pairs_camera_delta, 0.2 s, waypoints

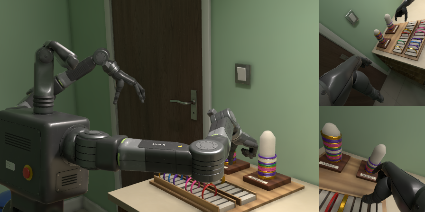R 299 192 1624, -1 87 48, 90 -20 39, 51, tips 15 1 124, 15 92 126, 6 44 74, -10 40 66, -21 39 60. L -131 -22 1910, 4 98 22, -99 6 -9, 96, tips 15 12 123, 21 -106 124, 4 -106 125, -13 -107 122, -28 -104 102. Base. Camera 691, -3 -97 -22

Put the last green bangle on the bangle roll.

R: position x=-35 y=-6 z=+25 rotation rx=-9.2 ry=-0.3 rz=-4.2 grip=+1 thumb thumb_x=+0 thumb_y=+0 thumb_z=+0 index index_x=+0 index_y=+0 index_z=+0 middle middle_x=+0 middle_y=+0 middle_z=+0 ring ring_x=+0 ring_y=+0 ring_z=+0 little little_x=+0 little_y=+0 little_z=+0 | L: position x=+0 y=+0 z=+0 | base forward=+0 left=+0 turn_left=+0.0
